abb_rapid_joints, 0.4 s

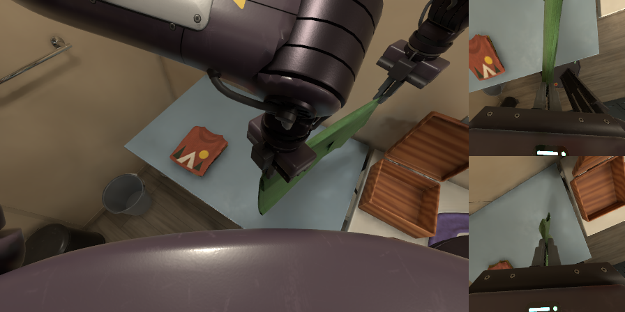R joints 141 54 -142 88 -84 28 -10, 491 -415 1165, 0 0 -100, -85 -53 0, 4. L joints 127 0 -93 112 -71 33 148, 288 -86 1164, -1 0 -100, -85 -53 1, 3. Torso joints 822. Base. Camera 122 -6 1516, 50 -2 -86, -5 -100 0
T_ROB_R: MoveAbsJ [141.3,53.7,-142.0,88.0,-84.2,27.7,-9.8], vmax, fine, tool0;
T_ROB_R: g_MoveTo 3.9;
T_ROB_L: MoveAbsJ [126.8,0.4,-92.9,112.4,-71.4,32.6,148.5], vmax, fine, tool0;
T_ROB_L: g_MoveTo 3.3;
Set_torso [821.9];
Set_base [0.0,0.0,0.0];

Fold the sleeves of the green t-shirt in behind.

T_ROB_R: MoveAbsJ [141.2,53.6,-142.0,87.8,-84.2,27.7,-9.7], vmax, fine, tool0;
T_ROB_R: g_MoveTo 0.7;
T_ROB_L: MoveAbsJ [126.7,0.4,-92.8,112.7,-71.4,32.5,148.7], vmax, fine, tool0;
T_ROB_L: g_MoveTo 0.6;
